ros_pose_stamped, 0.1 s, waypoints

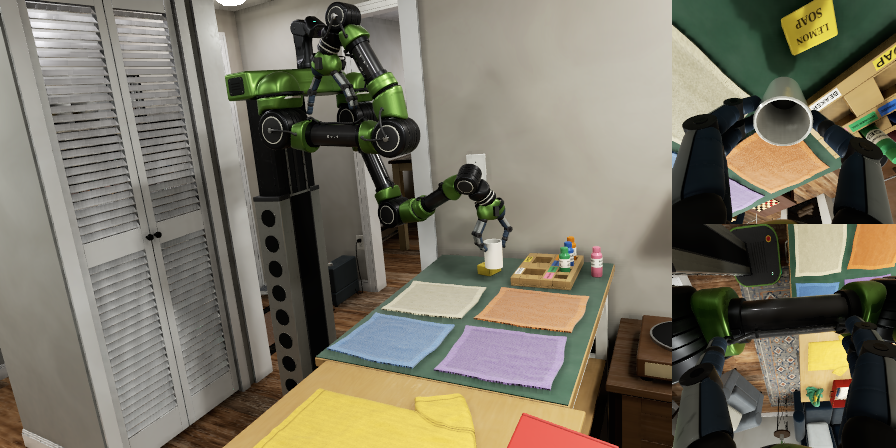R 261 -208 1441, 0 0 -100, 100 0 0, 126, tips 0 -75 146, 12 74 147, -12 74 147. L 585 148 948, 0 -1 -100, 73 68 0, 49, tips 0 33 145, 12 -32 147, -12 -33 147. Base. Camera 1072 -1461 1437, -54 81 -22, 84 53 -12
right_pose: {position: {x: 0.2613, y: -0.2077, z: 1.4415}, orientation: {x: 0.707, y: 0.707, z: -0.002, w: 0.000}}
right_gripper: {position: 0.1261}
right_thumb: {thumb_x: 0.0000, thumb_y: -0.0749, thumb_z: 0.1456}
right_index: {index_x: 0.0115, index_y: 0.0736, index_z: 0.1467}
right_middle: {middle_x: -0.0115, middle_y: 0.0736, middle_z: 0.1467}
left_pose: {position: {x: 0.5854, y: 0.1482, z: 0.9483}, orientation: {x: 0.400, y: 0.916, z: -0.003, w: 0.001}}
left_gripper: {position: 0.0489}
left_thumb: {thumb_x: 0.0000, thumb_y: 0.0334, thumb_z: 0.1450}
left_index: {index_x: 0.0115, index_y: -0.0325, index_z: 0.1466}
left_middle: {middle_x: -0.0115, middle_y: -0.0327, middle_z: 0.1465}
base: {forward: 0.0000, left: 0.0000, turn_left: 0.000}

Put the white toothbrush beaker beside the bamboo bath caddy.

right_pose: {position: {x: 0.2608, y: -0.2072, z: 1.4414}, orientation: {x: 0.707, y: 0.707, z: -0.001, w: 0.000}}
left_pose: {position: {x: 0.6499, y: 0.1773, z: 0.9483}, orientation: {x: 0.393, y: 0.920, z: -0.002, w: 0.002}}
left_gripper: {position: 0.0344}
left_thumb: {thumb_x: 0.0000, thumb_y: 0.0227, thumb_z: 0.1432}
left_index: {index_x: 0.0115, index_y: -0.0242, index_z: 0.1453}
left_middle: {middle_x: -0.0115, middle_y: -0.0232, middle_z: 0.1454}
base: {forward: 0.0000, left: 0.0002, turn_left: 0.000}
